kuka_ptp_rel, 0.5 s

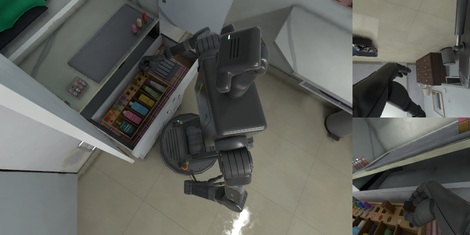R joints -20 45 -11 58 8 35 107, 313 -483 627, 57 65 -50, 75 -66 0, 15, tips 15 26 124, 15 66 126, 7 45 64, -10 41 57, -22 41 51. L joints -15 30 -32 68 40 -115 42, -105 309 617, -92 -21 34, 40 -46 80, 96, tips 15 12 123, 21 -106 124, 4 -106 125, -13 -107 122, -28 -104 102. Torso joints 292. Base. Camera 267 235 1815, -11 -28 -95, -99 14 7

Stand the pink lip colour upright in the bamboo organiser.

R: PTP_REL {A1 -3.88, A2 2.11, A3 2.44, A4 6.37, A5 1.49, A6 -3.63, A7 -0.07}
R: GRIP(16.9)
R: SET_thumb({thumb_x -0.2, thumb_y -0.1, thumb_z 0.0})
R: SET_index({index_x 0.0, index_y 1.8, index_z 0.0})
R: SET_middle({middle_x -0.5, middle_y -0.6, middle_z 6.4})
R: SET_ring({ring_x 0.1, ring_y -0.8, ring_z 6.2})
R: SET_little({little_x 0.8, little_y -1.2, little_z 6.8})
